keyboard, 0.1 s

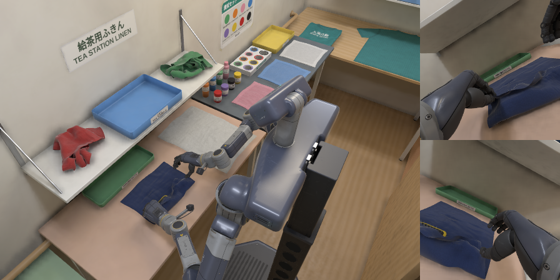R -131 1191 947, -42 91 -1, -76 -34 56, 51, tips 15 14 125, 21 80 125, 4 79 125, -13 80 122, -28 82 110. L -244 1228 764, -32 83 46, 68 54 -50, 0, tips 13 -44 125, 21 -50 125, 2 -48 126, -13 -46 122, -27 -49 110. Base. Camera 1279, 0 72 69, 100 0 0

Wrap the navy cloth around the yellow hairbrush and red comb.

R> x1 L> a4 w2 k1 l2
